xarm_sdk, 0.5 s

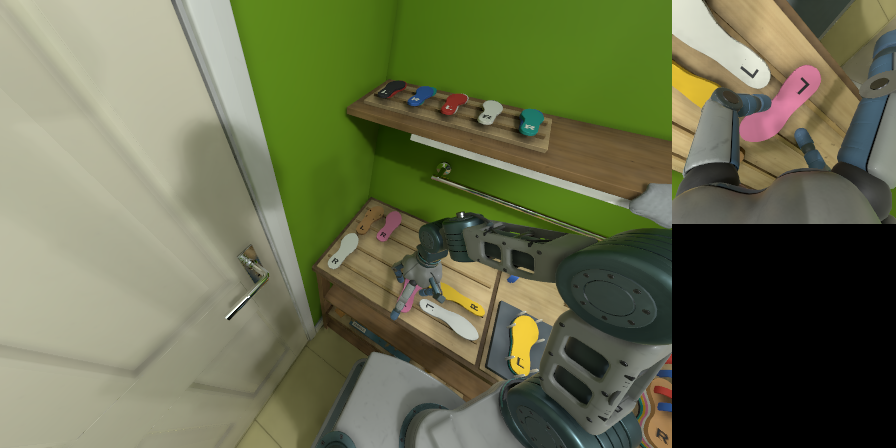R 391 173 824, 0 -1 -100, 7 100 -1, 52, tips 0 -36 157, 124 0 138, 0 35 158, -124 0 138. Base. Camera 4 206 1494, 53 35 -77, 55 -83 0
arm.set_servo_cartesian([390.7, 172.8, 823.9, -179.3, 0.1, 176.1])
arm.set_gripper_position(277)
arm.move_thumb(0.0, -35.8, 157.4)
arm.move_index(123.8, 0.0, 137.9)
arm.move_middle(0.0, 35.5, 157.7)
arm.move_ring(-123.8, 0.0, 138.3)
base.move(0.0, 0.0, 0.0)

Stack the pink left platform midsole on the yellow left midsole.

arm.set_servo_cartesian([393.0, 170.5, 808.5, -179.8, -0.2, 176.1])
arm.set_gripper_position(241)
arm.move_thumb(0.0, -31.8, 156.4)
arm.move_index(122.8, 0.0, 138.9)
arm.move_middle(0.0, 28.5, 155.7)
arm.move_ring(-122.8, 0.0, 139.3)
